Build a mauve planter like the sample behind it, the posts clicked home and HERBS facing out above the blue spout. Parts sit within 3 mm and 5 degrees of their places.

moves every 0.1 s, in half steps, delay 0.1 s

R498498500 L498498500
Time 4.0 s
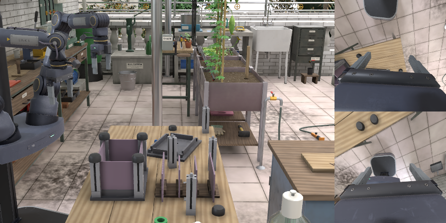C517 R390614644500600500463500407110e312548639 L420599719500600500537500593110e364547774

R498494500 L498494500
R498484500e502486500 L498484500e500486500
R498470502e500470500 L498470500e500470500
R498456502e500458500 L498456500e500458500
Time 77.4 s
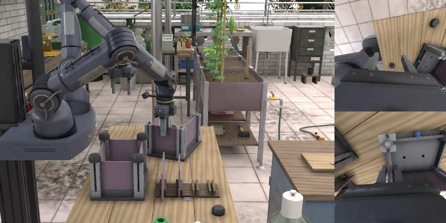C517 R493645638500600500537500593020e457547579 L443624709500600500596500473065e386515728

R497420484500520500503
R498434458500530500500
R497460431500536500504
R498486413500538500500
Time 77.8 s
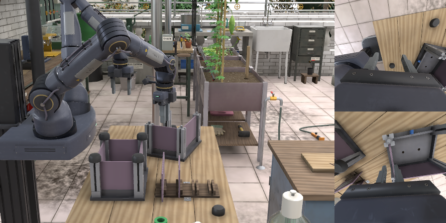C517 R493631632500600500551500586024e449540574 L443624709500600500596500473065e386515728

R497500407500540500500
R496508405498540500500
R497512407498540500503
R497514409500538500500
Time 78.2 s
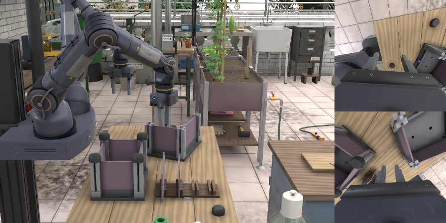C517 R493632614500600500573500568027e441536566 L443624709500600500596500473065e386515728

R499514409500538500500
R497514409500538500500
R496514411500538500503
R497514409500540500500
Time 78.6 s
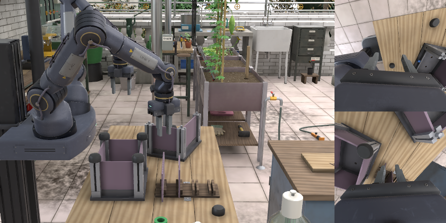C517 R493635595500600500589500546030e434535560 L443624709500600500596500473065e386515728

R498514411500538500500e480504471
R498514411500538500500e482506471
R498516411498538500500
R498518411498536500500
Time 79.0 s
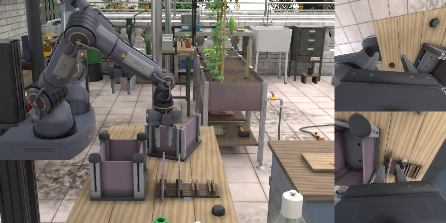C517 R492638576500600501598500519030e430536554 L443624709500600500596500473065e386515728

R498518415500532500500
R498518433500522500500
R498516456500514498500
R498510478498508498500
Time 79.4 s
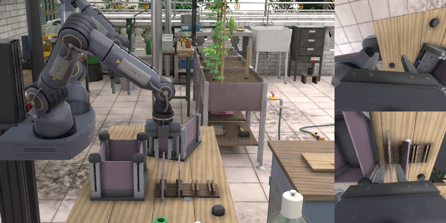C517 R492642560500600501600500500030e429538551 L443624709500600500596500473065e386515728

hold
R498498502500500500500
hold
hold
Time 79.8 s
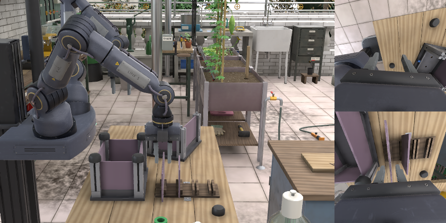C517 R492643559500600500600500497030e429538550 L443624709500600500596500473065e386515728

hold
hold
R498498502
hold
R498498502
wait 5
R498520502500500500494
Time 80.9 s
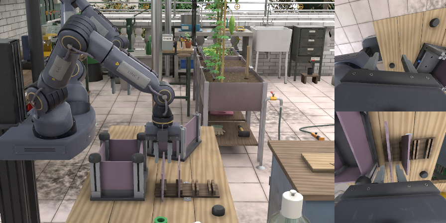C517 R492643559500600500600500497030e429538551 L443624709500600500596500473065e386515728

R498544502500500500490
R499554504
R498546502
R496526503
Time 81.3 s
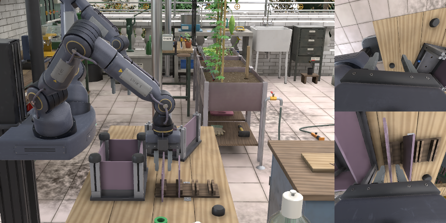C517 R492653559500600500600500497021e434542549 L443624709500600500596500473065e386515728

R496510501
hold
R498498500500498500480
hold
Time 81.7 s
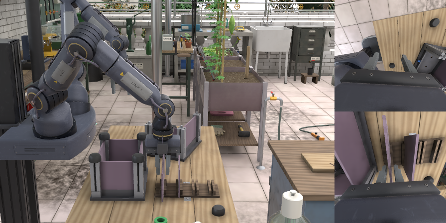C517 R492654560500600500600500498006e434543549 L443624709500600500596500473065e386515728

hold
hold
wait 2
R498474500
R498448502
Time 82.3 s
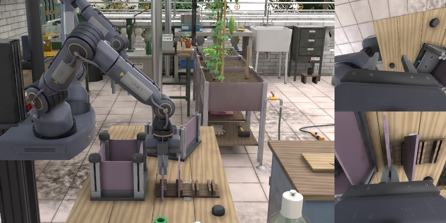C517 R492653559500600500600500498004e434542549 L443624709500600500596500473065e386515728

R498420509500504500500
R497406519500506500500
R496404542500508500500
R494414566500510500500
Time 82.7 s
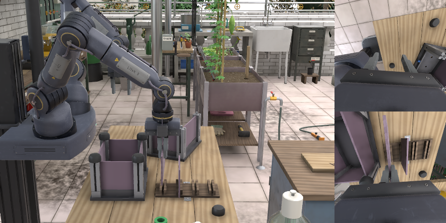C517 R492635563500600500600500494004e427534554 L443624709500600500596500473065e386515728

R492426589500510500500
R490442600500510500500
R489456604500510500500
R490464608500510500500
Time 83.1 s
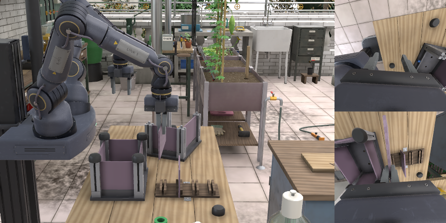C517 R490623583500600500599500487004e424527561 L443624709500600500596500473065e386515728

R490470612500510500500e517496527
R488478612502510500500
R490484610502510500500
R488486612502510500500
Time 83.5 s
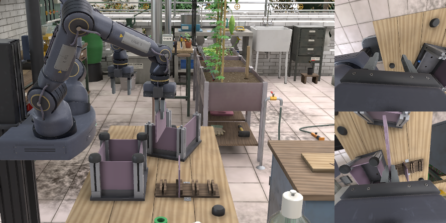C517 R489618606500600500598500480004e428527567 L443624709500600500596500473065e386515728

R489488616500510500500
R489488616500510500500
R491490614500510500500
R491490614502510500500
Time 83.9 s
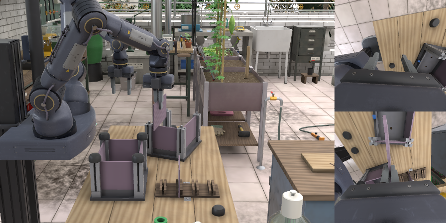C517 R487616629500600499596500473004e436527578 L443624709500600500596500473065e386515728

R489492614502510500500
R488496610502510500500
R490500608500510500500
R492504597500508500500
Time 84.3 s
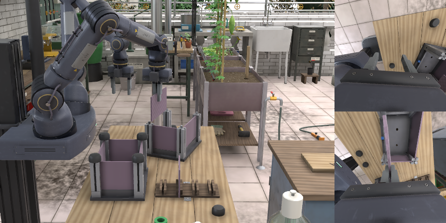C517 R486615653500600500594500466004e443530592 L443624709500600500596500473065e386515728

R493512572502506500500
R494516542502504500500
R495510517
R497502505
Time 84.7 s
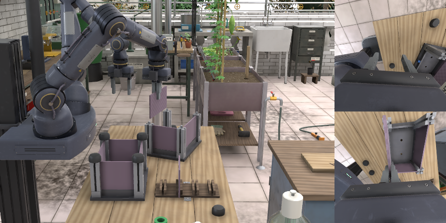C517 R485618664500600500593500463004e447532601 L443624709500600500596500473065e386515728

hold
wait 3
R497498496
R499498494
hold
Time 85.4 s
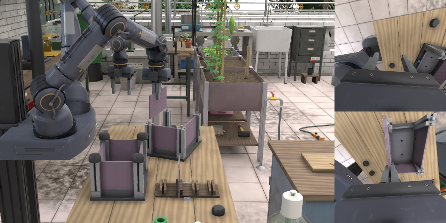C517 R485618663500600500593500463004e446532600 L443624709500600500596500473065e386515728

hold
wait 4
R498510500
R498522502
R498530502
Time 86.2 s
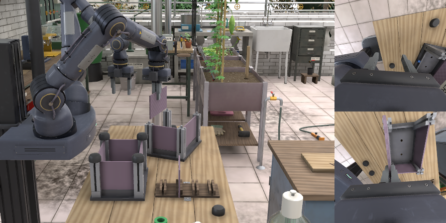C517 R485619663500600500593500463004e447533601 L443624709500600500596500473065e386515728

R498532500
R498536498
R498542498
R498558498e524524508
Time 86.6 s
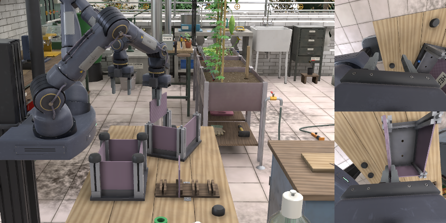C517 R485627664500600500593500463004e450536602 L443624709500600500596500473065e386515728

R498572498e529530511
R498576498e527532513
R498572498e523532516
R498552498e519526513
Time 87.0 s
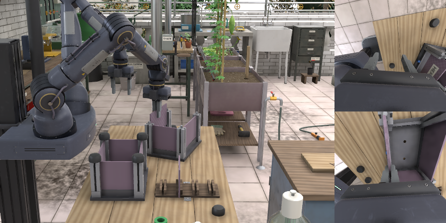C517 R485642664500600500593500463004e455542605 L443624709500600500596500473065e386515728

R498536498
R498516498
hold
hold
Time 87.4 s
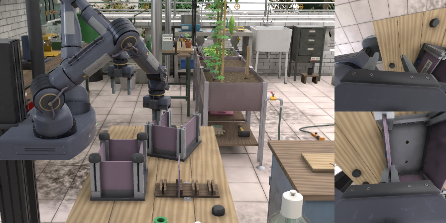C517 R485648664500600500593500463004e457544606 L443624709500600500596500473065e386515728

R498500498500500500516
hold
hold
hold
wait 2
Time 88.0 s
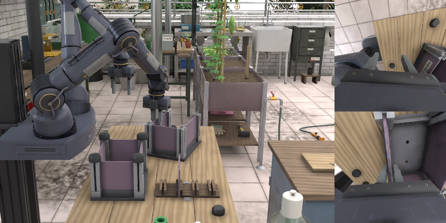C517 R485648664500600500593500463020e457544606 L443624709500600500596500473065e386515728

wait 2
R498474498
R499448496
R501428486500496500500
R504424469500494500503
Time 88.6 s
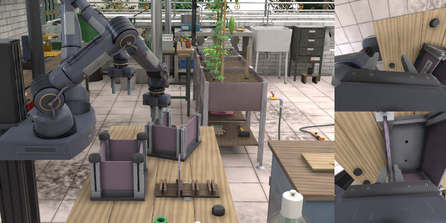C517 R485642663500600500593500463020e454540604 L443624709500600500596500473065e386515728

R512442435500492500500
R519468405500490500504
R523490384500488500500
R525498381500488500500
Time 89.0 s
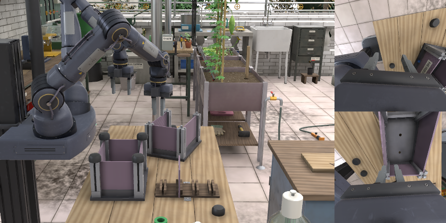C517 R488632649500600500595500469024e449535590 L443624709500600500596500473065e386515728

R523504384500490500500
R523508386500490500503
R523510384500488500500
R521512386500488500500e484510438
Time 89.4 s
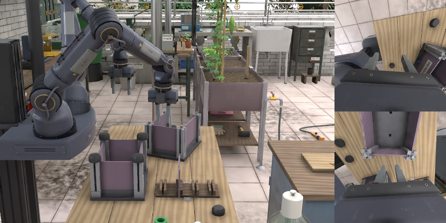C517 R493633625500600500597500477027e444534576 L443624709500600500596500473065e386515728

R523512384498490500500e485512440
R523514386498490498503
R524514388500488498500
R522514390500488500500
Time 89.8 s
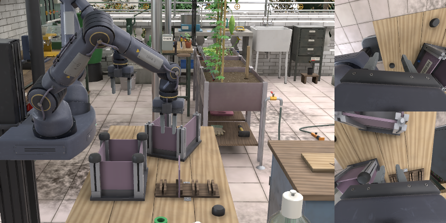C517 R498636601500600500599500485030e441537564 L443624709500600500596500473065e386515728

R523516386500490500500
R522518388500490500500
R521518394500490500500
R520516403498490500500
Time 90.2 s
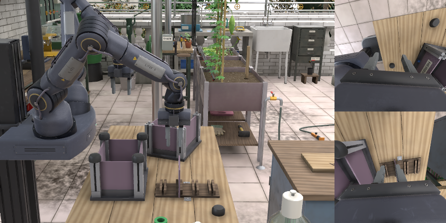C517 R503640578500600501600500492030e439541556 L443624709500600500596500473065e386515728

R514516424
R509516450500496498500
R504508477500498498500
R500502492
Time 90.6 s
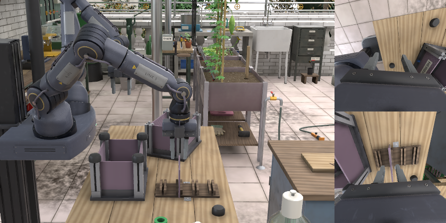C517 R506643564500600500600500497030e439545551 L443624709500600500596500473065e386515728

hold
hold
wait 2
R499498504
hold
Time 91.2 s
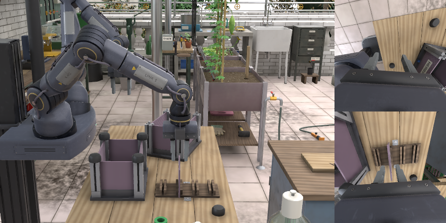C517 R506643563500600500600500497030e439545552 L443624709500600500596500473065e386515728

hold
hold
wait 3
R496520503500500500494
R496544503500498500490
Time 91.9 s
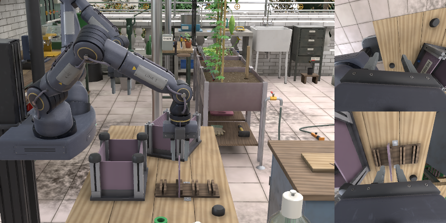C517 R506643564500600500600500497030e439545552 L443624709500600500596500473065e386515728

R496554503
R498546500
R498526500
hold
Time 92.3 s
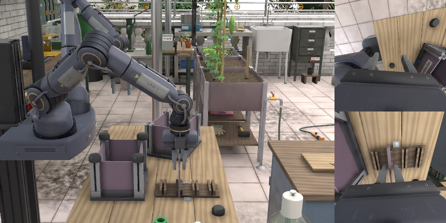C517 R506654564500600500600500498020e443550551 L443624709500600500596500473065e386515728

hold
R498496502500500500480
hold
R498498500
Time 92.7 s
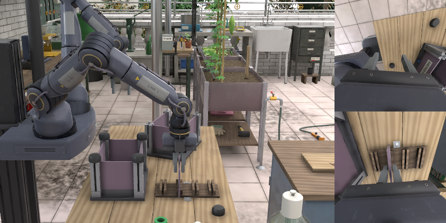C517 R506654564500600500600500498005e443550551 L443624709500600500596500473065e386515728

hold
hold
hold
R498474500
R498448500500502500500
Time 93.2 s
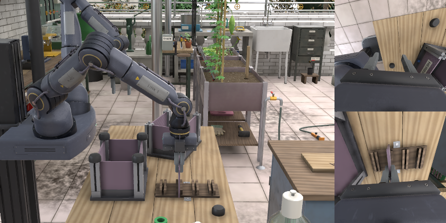C517 R506653564500600500600500498004e442549551 L443624709500600500596500473065e386515728

R499424504500510500500e474468505
R498414511500518500500e473464509
R500412522500528500500
R501414536500536500500
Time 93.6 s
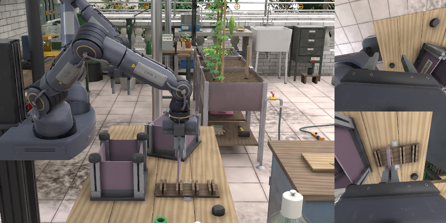C517 R506636566500600500599500486004e437541553 L443624709500600500596500473065e386515728

R502422553500540500500
R500432565500540500500
R500444575500538500500
R501454581500538500500
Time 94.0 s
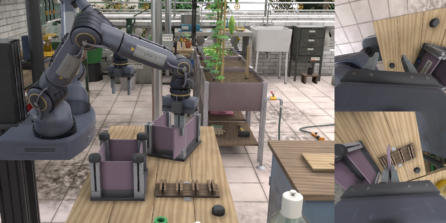C517 R506622579500600500591500459004e435535561 L443624709500600500596500473065e386515728

R502464587500538500500
R503470591500540500500
R503478591500540500500
R503482593502540500500
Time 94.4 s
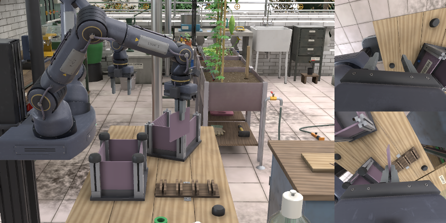C517 R507616597500600500576500435004e438532569 L443624709500600500596500473065e386515728

R503488591502538500500
R501492591500540500500
R501494591500540500500
R501496593500540500500e528510550
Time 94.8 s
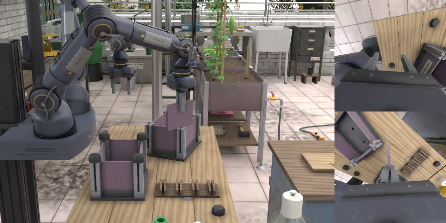C517 R508614616500600500555500416004e443532580 L443624709500600500596500473065e386515728

R504498595502538500500
R504500595500538500500
R503500593500540500500
R501502591500540498500
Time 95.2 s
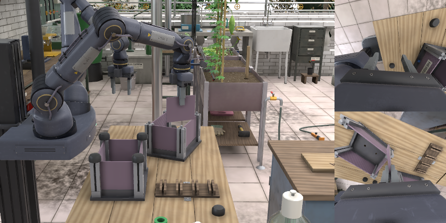C517 R510614635500600500530500405004e448535591 L443624709500600500596500473065e386515728

R501502593502540498500
R501500593502538500500
R503500593502540500500
R503502591500540500500
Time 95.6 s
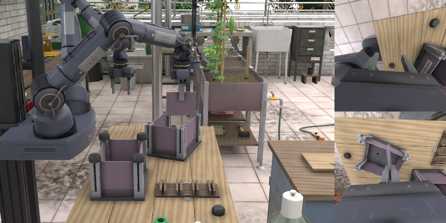C517 R511615655500600500502500400004e452538606 L443624709500600500596500473065e386515728

R502504589500538500500
R501504591500538500500
R502504589500536498500
R502506585502532498500
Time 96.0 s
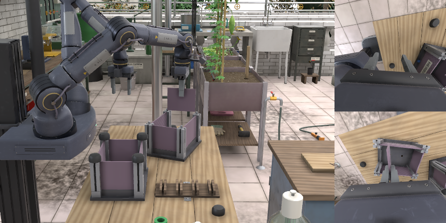C517 R512616674500600500475500403004e454545622 L443624709500600500596500473065e386515728

R500508567502522500500
R501508547502514500500
R500504522500508500500
hold
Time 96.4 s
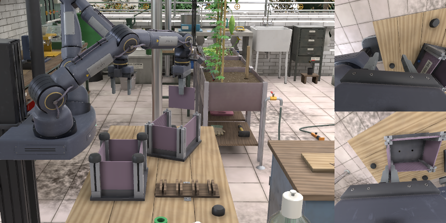C517 R512618685500600500463500407004e455552632 L443624709500600500596500473065e386515728

R498498498
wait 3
R497498496
R499498494
R499498494
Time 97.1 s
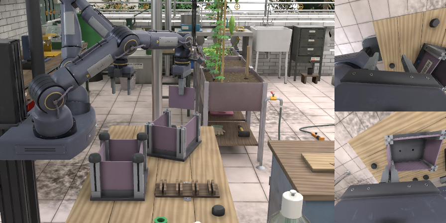C517 R512618685500600500463500407004e455552632 L443624709500600500596500473065e386515728

hold
hold
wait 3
R499510496
R499522496
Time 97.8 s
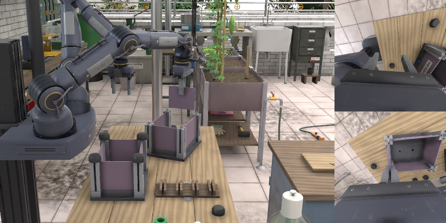C517 R512619684500600500463500407004e455552632 L443624709500600500596500473065e386515728

R499530496
R500532498
R500536498
R498542498
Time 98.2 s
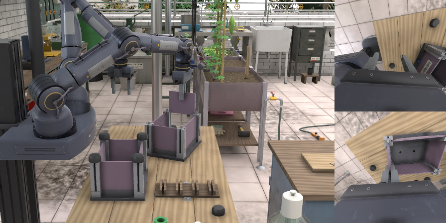C517 R513626684500600500463500407004e456554632 L443624709500600500596500473065e386515728

R498556498
R498570498e516526497
R498576498
R498572498
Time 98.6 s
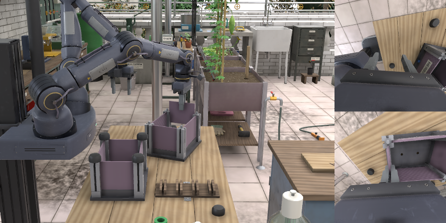C517 R513640684500600500463500407004e459559632 L443624709500600500596500473065e386515728

R498554498
R498534498
R498516498
hold
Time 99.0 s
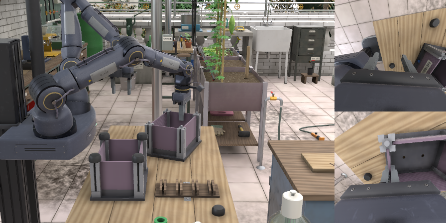C517 R513648684500600500463500407004e460563633 L443624709500600500596500473065e386515728

hold
R499502496500500500516
hold
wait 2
R498498498
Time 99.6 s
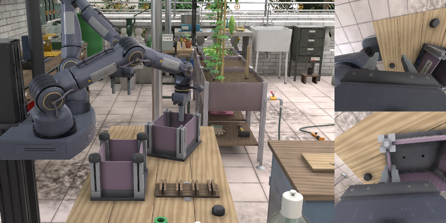C517 R513649684500600500463500407020e460563632 L443624709500600500596500473065e386515728

hold
hold
hold
R498474498
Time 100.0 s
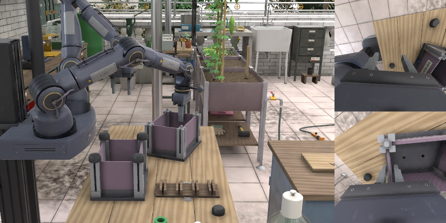C517 R513648684500600500463500407020e460563633 L443624709500600500596500473065e386515728

R499448494500500500503
R501426475502502498500
R503424451500504500509 L497500494
R507438419500504500500 L496510478498504500500
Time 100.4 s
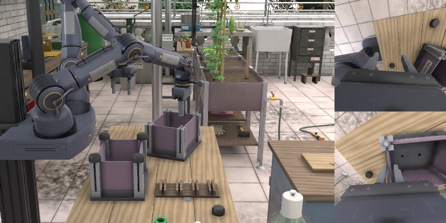C517 R513638681500600500462500408020e458555628 L443624709500600500596500473065e386515728

R511456396500506500514 L496522456494508501500
R511472386500506500500 L493536432493512503500
R512476382500506500506 L490548414491514504500
R511484384500506500500 L491552406490514502500
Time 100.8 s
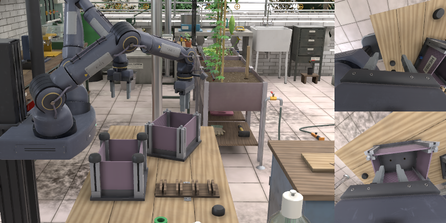C517 R515630661500600500458500409040e456545613 L442630699498600497594501467065e398515729

R512486382500506500505e493478422 L488554403488516502500
R512488382500506500500 L487554401489516504500
R512490382500506500506 L489556400489516504500
R511492384498506500500 L490556404491514504500
